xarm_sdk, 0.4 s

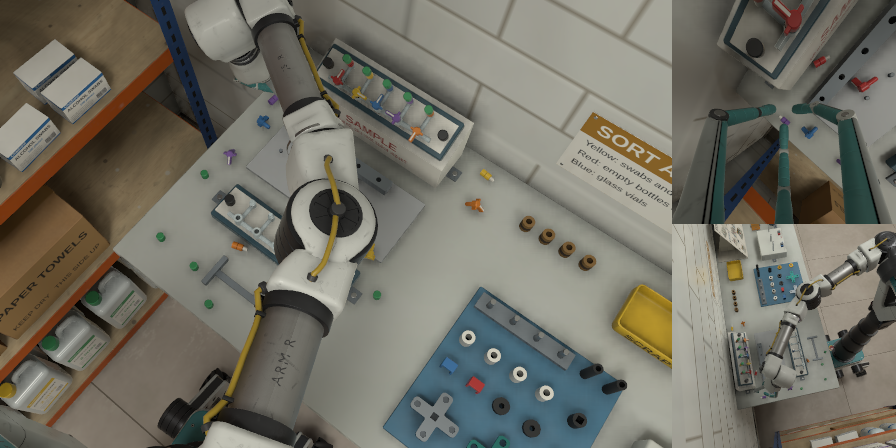R 695 182 74, 37 -2 -93, -93 -3 -37, 29, tips 0 -21 200, 18 10 199, -18 11 200. Base. Camera 191 -249 1006, 32 20 -92, 54 -84 0
arm.set_servo_cartesian([694.8, 182.4, 73.5, -158.2, -2.0, -88.7])
arm.set_gripper_position(140)
arm.move_thumb(0.0, -20.6, 199.8)
arm.move_index(18.0, 10.4, 199.2)
arm.move_middle(-18.3, 10.5, 199.6)
base.move(0.0, 0.0, 0.0)

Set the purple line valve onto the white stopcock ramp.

arm.set_servo_cartesian([700.8, 211.4, 38.0, -155.1, -0.3, -97.2])
arm.move_index(18.0, 11.0, 198.7)
arm.move_middle(-18.3, 10.6, 199.5)
base.move(-0.1, 0.0, 0.0)
